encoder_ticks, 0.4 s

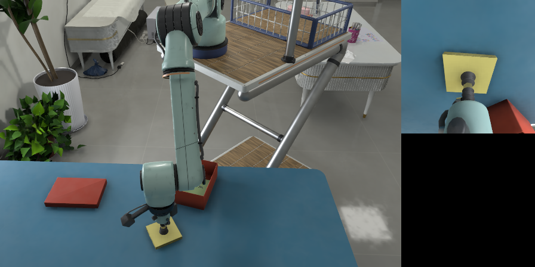R joints -37 78 11 68 -19 35 52, 792 345 10, 0 0 -100, 4 -100 0, 0. Camera 1114 842 778, -54 -59 -60, -74 68 0
1630,2939,2175,2824,1830,2451,2645,0

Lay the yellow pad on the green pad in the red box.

1629,2918,2174,2843,1835,2452,2644,0
